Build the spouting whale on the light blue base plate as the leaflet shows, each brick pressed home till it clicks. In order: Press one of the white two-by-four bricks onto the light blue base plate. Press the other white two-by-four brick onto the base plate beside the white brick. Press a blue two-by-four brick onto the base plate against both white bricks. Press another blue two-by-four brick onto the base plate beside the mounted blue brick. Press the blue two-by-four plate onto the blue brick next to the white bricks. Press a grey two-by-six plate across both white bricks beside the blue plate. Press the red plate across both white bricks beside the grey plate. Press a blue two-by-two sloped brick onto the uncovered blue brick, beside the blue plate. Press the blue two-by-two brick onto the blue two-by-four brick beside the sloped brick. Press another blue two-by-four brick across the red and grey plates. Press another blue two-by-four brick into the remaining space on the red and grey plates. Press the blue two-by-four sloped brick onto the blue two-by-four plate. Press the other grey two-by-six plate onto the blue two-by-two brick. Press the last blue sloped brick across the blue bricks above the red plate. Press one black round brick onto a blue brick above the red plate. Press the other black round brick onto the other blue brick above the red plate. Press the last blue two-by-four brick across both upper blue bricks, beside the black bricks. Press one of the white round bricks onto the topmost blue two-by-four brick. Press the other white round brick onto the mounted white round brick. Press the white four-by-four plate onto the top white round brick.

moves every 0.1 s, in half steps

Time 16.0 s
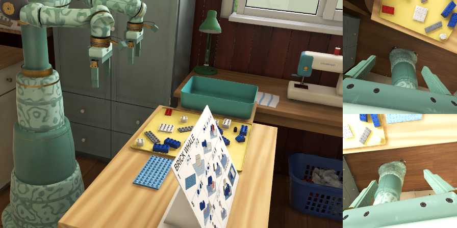C525 R446620562501600500483500401110e374561568 L468624645500600500482500402110e402558675

hold
Le504500509
Le510500521
L500498500e513500527
Le510500521
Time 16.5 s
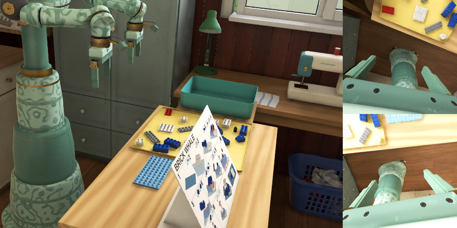C525 R446620562501600500483500401110e374561568 L468624645501600500483500402110e404558678

hold
hold
B500500499
B501500494
B503501484
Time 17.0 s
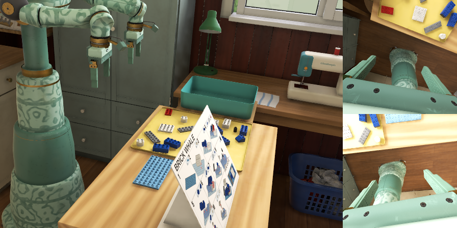C525 R446620561501600500482500402110e373561568 L468624644501600500481500402110e405558679

B506502472
B508503461
B510504451
B512504443
B513504436
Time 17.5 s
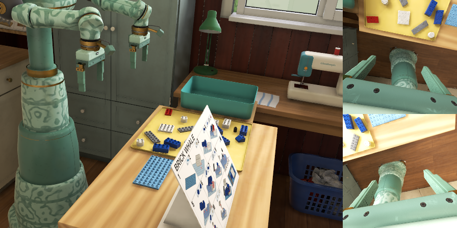C525 R438620549500600499465500406110e369561568 L475624627500600500464500407110e417558673

B514505431
B515505425
B516505422
B517505421
B517505422
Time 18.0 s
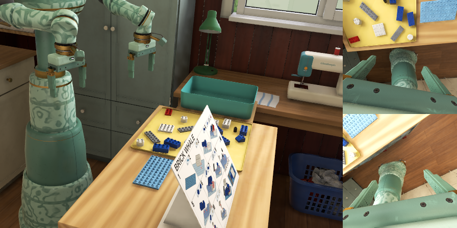C525 R422620533500600499440500420110e360561570 L479624596500600500439500421110e436558657

L500500500 B516505425
B515505428
B514505432
B512504439
R499498502 B510503447
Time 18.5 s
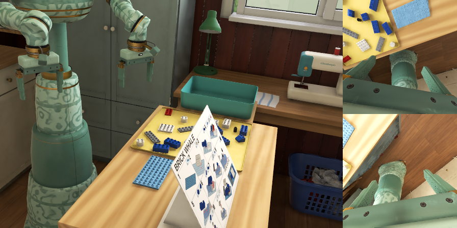C525 R404620522500600499421500438110e354561575 L475624569500600500421500438110e450558639

B509503457
B507503466
B505502477
B502501489
hold
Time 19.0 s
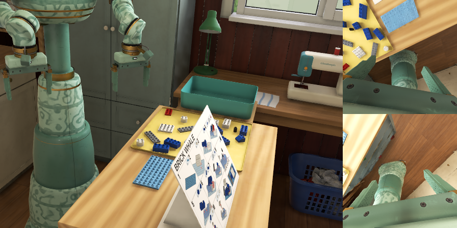C525 R397620520500600499416500446110e351561577 L472624560500600500416500446110e454558630

hold
hold
hold
hold
hold
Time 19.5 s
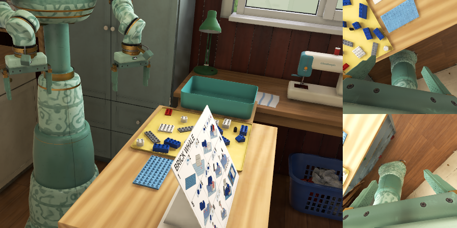C525 R397620520500600499416500446110e351561577 L472624560500600500416500446110e454558630

L505496498
L514492494496502498500e518498500
L530486488494504495500e535494502
L549478482493506492500e553490502
L562472479493508492500e569484501
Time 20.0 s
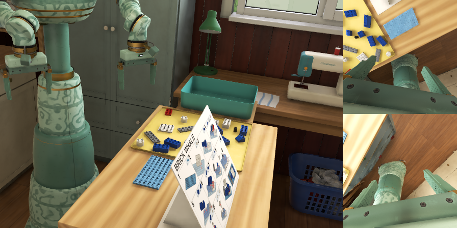C525 R396620520500600499416500446110e351561577 L480620557505600496414502449110e461557630

L573468483493510492500e582478505
L586462489493510492500e594468509
L597456499493508492500e603456513
L606454512497506492500e606444520
L615452530502504492500e610432526
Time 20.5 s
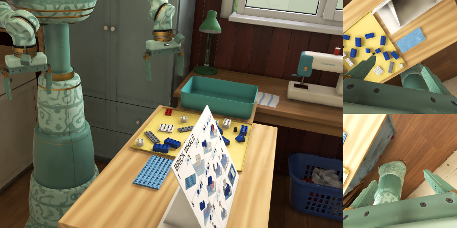C525 R396620520500600499416500446110e351561577 L505610557513599491411507455110e486547633

L623450550504498493500e610420535
L626448570506492496500e600410546
L627444590507484499500e589402554
L626440610508478502500e577398565
L618440626509470504500e562400573
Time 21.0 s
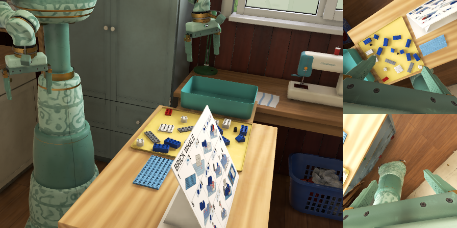C525 R397620520500600499416500446110e351561577 L539595581515599499418512444110e512522647

L606440638506464505500e547400580
L590442643504460506500e531408585
L572444643503458508500e516418584
L553452636500456509500e505428580
L538458626497456510500e496440576
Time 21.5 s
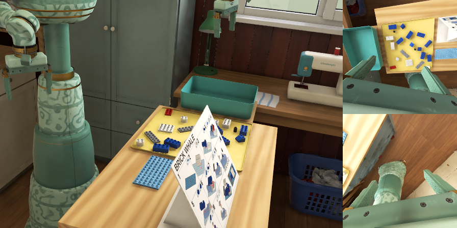C525 R397620520500600499416500446110e351561577 L560581619507600505445508417110e519498669

L523466610496460509500e488454570
L513472591494466508500e487464558
L506480572495472506500e486472547
L501488552496480504500
L500492531498488504500
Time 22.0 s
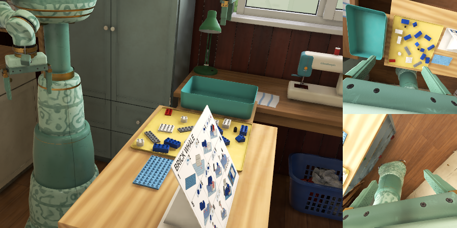C525 R396620520500600499416500446110e351561577 L562575639500600500468500405110e515489684

L500496513499494502500
hold
hold
hold
R500502500 L498502499
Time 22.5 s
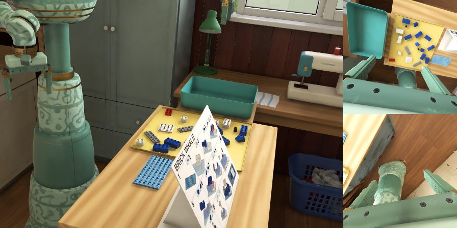C525 R397620520500600499416500446110e351561577 L562575640500600500470500405110e515489685

R500506500e500508500 L498506499e500508500
R500514500e501516503 L500512500e500516500
R499520502e501524503 L500520500e499524502
R499526502e500528500 L500526500e499530502
R498532499e500534500 L500532500e500534500
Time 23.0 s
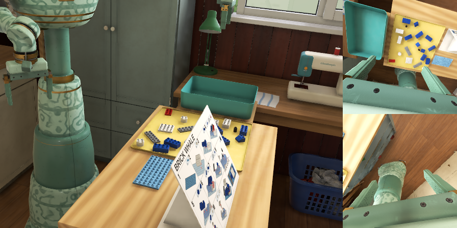C525 R397625520500600499416500446110e351565577 L562580640500600500470500405110e515494685

R498538499e500538500 L500538500e500538500
R500544500e498540499 L500542500e500544500
R500548500e497540496 L499548502e501544498
R500548500e499540497 L497550501e501544498
R500542500e500540500 L499542497e500542500
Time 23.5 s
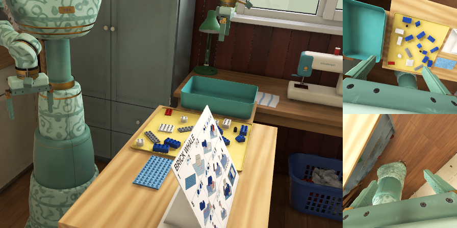C525 R397638520500600499416500446110e351576576 L562593640500600500470500405110e515505685

R500538500e500540500 L500538500e500540500
R500538500e500540500 L499536502e499540502
R498538499e500540500 L499538502e499540502
R497540501e500540500 L500540500e500540500
R499538502e499540502 L501538498e500540500
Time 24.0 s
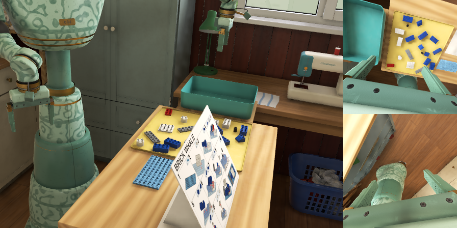C525 R396649520500600499416500446110e351587577 L562604640500600500470500405110e515516685

R500540500e500540500 L498540499e500540500
R500540500e500540500 L497538501e499540502
R500538500e500540500 L499536502e499540502
R500536500e500540500 L499536502e500540500
R500538500e500540500 L500538500e500540500
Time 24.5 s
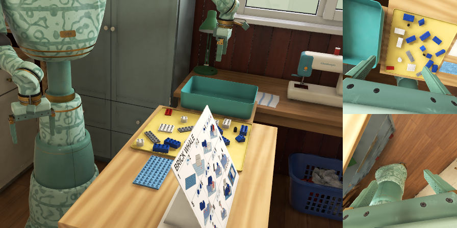C525 R397660520500600499416500446110e351598577 L562615640500600500470500405110e515527685

R498542499e500540500 L500542500e501540498
R498542499e500540500 L500542500e501540498
R499540502e500542500 L498540499e501540498
R499538502e500542500 L498538499e500540500
R500540500e500542500 L500538500e500540500
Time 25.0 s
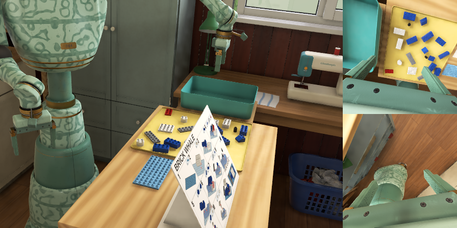C525 R396671520500600499416500446110e351609577 L562626640500600500470500405110e515538685

R500540500e502542501 L499540502e500540500
R500542500e500542500 L500542500e501542498
R499542502e500542500 L500542500e501542498
R497540501e500542500 L500540500e500540500
R498538499e502542501 L500536500e500538500
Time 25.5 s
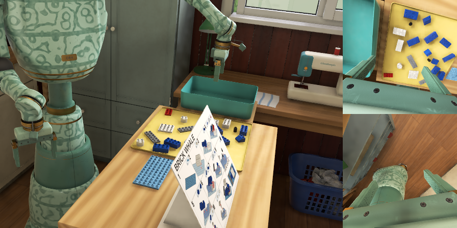C525 R396681520500600499416500446110e351620577 L562636640500600500470500405110e515549685

R500540500e501542498 L499540502e501540498
R500540500e500542500 L497540501e501540498
R500540500e500542500 L498542499e501540498
R499542502e500542500 L500542500e501540498
R499540502e500542500 L500538500e501538498
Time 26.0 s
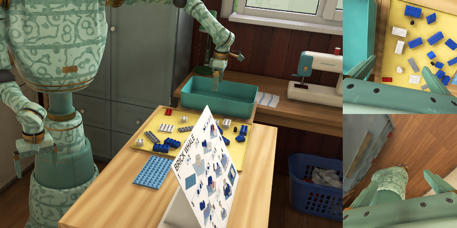C525 R396694520500600499416500446110e351632577 L562649640500600500470500405110e515560685

R498538499e502542501 L500536500e501536498
R498542499e501542498 L499540502e501538498
R500542500e501542498 L500540500e501538498
R500540500e501542498 L500542500e502538496
R500538500e502542501 L498540499e502538496
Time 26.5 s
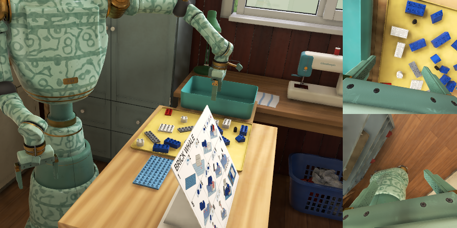C525 R396705520500600499416500446110e351643577 L562660640500600500470500405110e516570685

R500540500e500542500 L498540499e503536499
R500540500e500542500 L499540502e503536499
R500540500e500542500 L500538500e504536497
R499538502e500542500 L500538500e504534497
R500534500e502542501 L500534500e503532499
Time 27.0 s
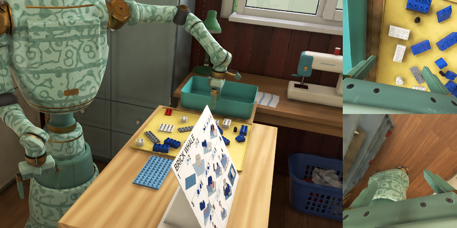C525 R396715520500600499416500445110e351655577 L562670640500600500470500405110e516579684

R498530499e504542502 L499530502e503530499
R500524500e504534502 L500522500e500522500
R500516500e502522501 L500516500e501514498
R500510500e500512500 L498508499
R500504500 L497504501
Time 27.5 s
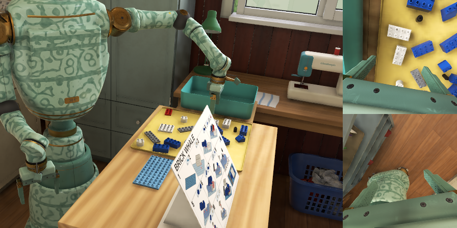C525 R396720520500600499416500446110e351662577 L562675640500600500470500405110e517585684

hold
hold
hold
L500508500
L500518500
L499528502500502500500
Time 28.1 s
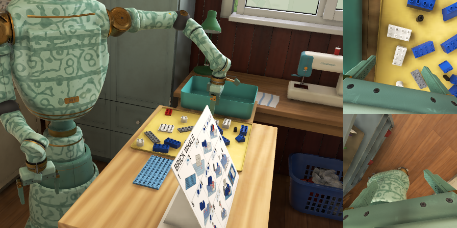C525 R397720520500600499416500446110e352662577 L562677640500600500470500405110e517586684

L499534502500502500460
L500528500500500500460
L500516500500500500460
L500506500501500498473
hold
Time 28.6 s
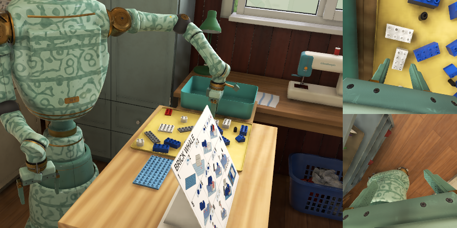C525 R397720520500600499416500446110e352662577 L562683640500600500469500405045e517589682

L497500501500500500500
hold
hold
hold
L497512501500504500500
L495526502500508500500
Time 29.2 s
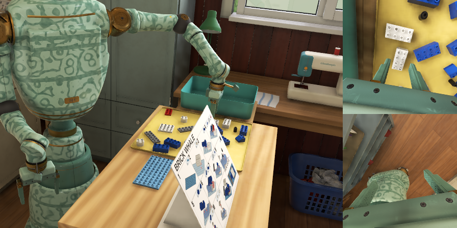C525 R397720520500600499416500446110e352662577 L562683640500600500469500405045e518589682

L495536502
L497540501
L499532502
L500520500
L500512500
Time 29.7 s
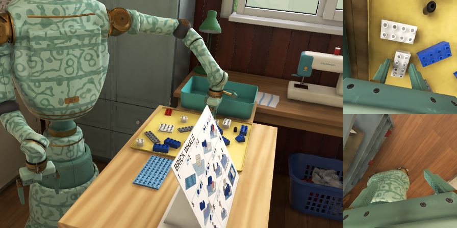C525 R397720520500600499416500446110e352662577 L561692640500600500466500406045e518594680

L500508500
L500504500
hold
hold
L499500502500500500460
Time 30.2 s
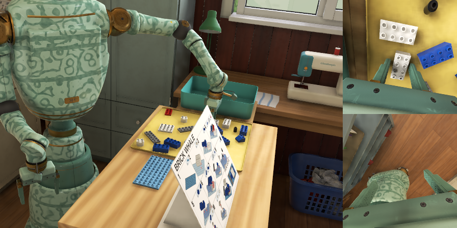C525 R397720520500600499416500446110e352662577 L561694640500600500466500406045e518595679

L499500502500500500460
L500498500500500500467
hold
hold
hold
L498486499
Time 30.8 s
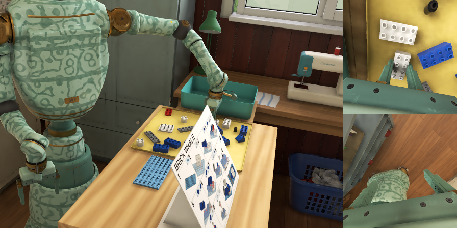C525 R397720520500600499416500446110e352662577 L561693640500600500466500406030e518595679

L496470498
L484456492
L464452482
L434460463500510500500
L409472446499520502500
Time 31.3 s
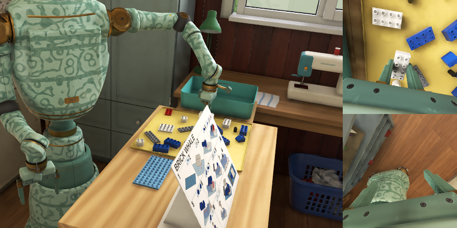C525 R397720520500600499416500446110e352662577 L551683634501600500461500408030e517587683

L400482437499530502500
L399486429501538503500
L405490421501546503500
L411494418500552500500
L415496411500554500500
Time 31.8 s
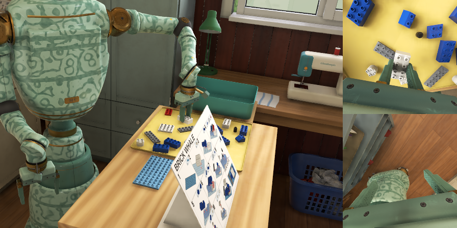C525 R397720520500600499416500446110e352662577 L525680613500600500428500431030e518592680

L419498406499554502500
L427500403499552502500e510574427
L433502397500552500500e506572411
L441504395500554500500
L445508390500554500500
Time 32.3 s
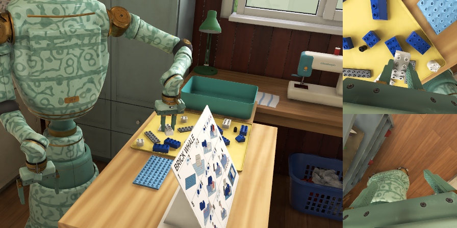C525 R397720520500600499416500445110e351662577 L508680586500600501403500475030e520612659

L452510389498552499500
L460512388497552501500
L469516388497548501500
L473522393498544499500
L481526412498534499500
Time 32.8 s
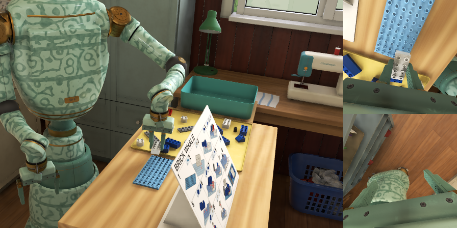C525 R397720520500600499416500446110e351662577 L498685556500600501402500520030e514624629

L489528437500526500500
L496526462498516499500
L499520484498508499500
L501512498
hold
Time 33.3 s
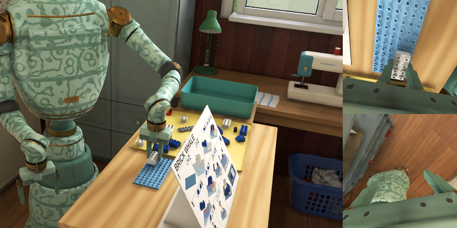C525 R397720520500600499416500446110e351662577 L497690549500600500405500531030e508628620

hold
hold
L505502498
L506504496
L504504497
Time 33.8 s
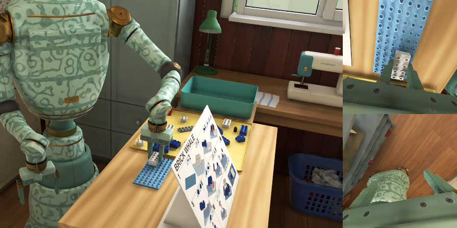C525 R397720520500600499416500446110e351662577 L498691548500600500405500530030e508628619

L503506499
L502508501
L500506500
L499504502
L499502502
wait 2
L499510502
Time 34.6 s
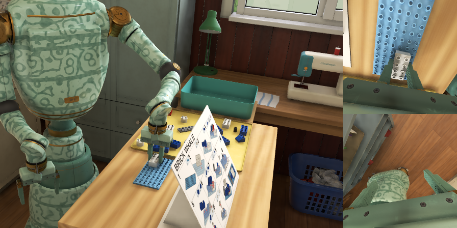C525 R396720520500600499416500446110e351662577 L498692548500600500405500530030e508628619

L499518502
L499524502
L499530502500500500500
L499526502
hold
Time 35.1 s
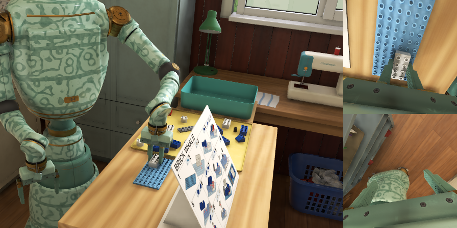C525 R396720520500600499416500445110e351662577 L498693548501600500405501530030e507629619

L499518502
L499508502
L499502502
L499498502
L499496502
